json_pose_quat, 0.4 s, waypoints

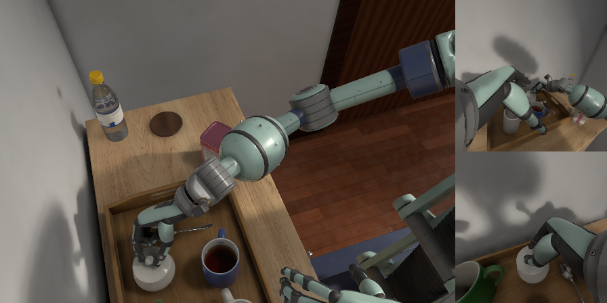R 775 -132 106, 36 54 -76, 83 -55 0, 8, tips 15 30 125, 15 63 126, 6 43 75, -10 40 66. L 513 49 281, 8 -78 -62, -96 11 -26, 96, tips 15 12 123, 21 -106 124, 4 -106 125, -13 -107 122. Camera 707 200 877, -17 -56 -81, -95 31 -1
{"right": {"position": [0.775, -0.132, 0.106], "rotation": [0.162, -0.827, -0.444, -0.305], "gripper": 0.008, "thumb": [0.015, 0.030, 0.125], "index": [0.015, 0.063, 0.126], "middle": [0.006, 0.043, 0.075], "ring": [-0.010, 0.040, 0.066]}, "left": {"position": [0.513, 0.049, 0.281], "rotation": [0.233, 0.556, -0.709, 0.365], "gripper": 0.096, "thumb": [0.015, 0.012, 0.123], "index": [0.021, -0.106, 0.124], "middle": [0.004, -0.106, 0.125], "ring": [-0.013, -0.107, 0.122]}}

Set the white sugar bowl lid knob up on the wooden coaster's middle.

{"right": {"position": [0.775, -0.133, 0.120], "gripper": 0.000, "thumb": [0.016, 0.044, 0.120], "index": [0.017, 0.049, 0.121], "middle": [0.006, 0.043, 0.072], "ring": [-0.010, 0.040, 0.063]}, "left": {"position": [0.512, 0.049, 0.281]}}
